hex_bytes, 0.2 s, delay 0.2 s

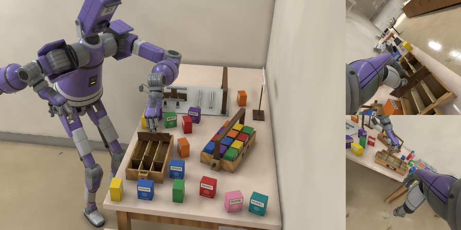R -473 842 1342, 0 100 0, 93 0 -37, 74, tips 15 2 124, 24 91 125, 6 91 125, -10 40 66. L -88 939 1384, 12 98 -12, 25 9 96, 0, tips 16 -44 123, 22 -58 125, 4 -57 126, -10 -40 67. Base. Camera 1064, 0 53 85, 100 0 0

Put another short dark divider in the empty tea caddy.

8008008008008008003CA80080080080080080080080080080080080080B80282A800800800FFF800800800800800800800800800800800800800800800
